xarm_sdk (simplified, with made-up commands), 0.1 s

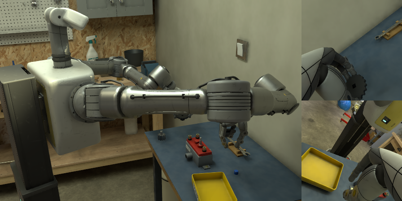R 488 -408 153, 0 0 -100, -78 62 0, 10, tips 15 31 135, 17 69 136, 7 47 80, -11 43 71. L 586 -22 100, 0 0 -100, -95 31 0, 49, tips 12 -13 134, 26 -79 136, 6 -78 136, -11 -46 60. Base. Camera -232 -1016 692, 50 78 -37, 83 -55 -4
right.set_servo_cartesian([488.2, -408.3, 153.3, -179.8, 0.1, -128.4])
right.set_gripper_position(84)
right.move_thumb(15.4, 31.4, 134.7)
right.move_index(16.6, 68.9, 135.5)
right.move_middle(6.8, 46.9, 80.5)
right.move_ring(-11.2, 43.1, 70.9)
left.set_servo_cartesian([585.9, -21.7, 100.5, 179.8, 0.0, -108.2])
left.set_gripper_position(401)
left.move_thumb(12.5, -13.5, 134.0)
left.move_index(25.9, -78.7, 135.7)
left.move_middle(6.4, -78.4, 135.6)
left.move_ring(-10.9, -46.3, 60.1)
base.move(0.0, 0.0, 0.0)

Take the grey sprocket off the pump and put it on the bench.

right.set_servo_cartesian([488.2, -408.8, 152.9, -179.8, 0.1, -128.4])
right.set_gripper_position(82)
right.move_thumb(15.1, 31.7, 134.6)
right.move_index(16.4, 69.0, 135.5)
right.move_middle(7.4, 47.0, 80.2)
right.move_ring(-11.2, 43.0, 70.9)
left.set_servo_cartesian([586.6, -18.7, 52.5, 179.8, 0.1, -108.1])
left.set_gripper_position(279)
left.move_thumb(12.5, -29.5, 132.0)
left.move_index(24.7, -70.2, 133.6)
left.move_middle(6.3, -70.2, 133.4)
left.move_ring(-10.9, -46.3, 60.0)
base.move(0.1, 0.0, 0.0)
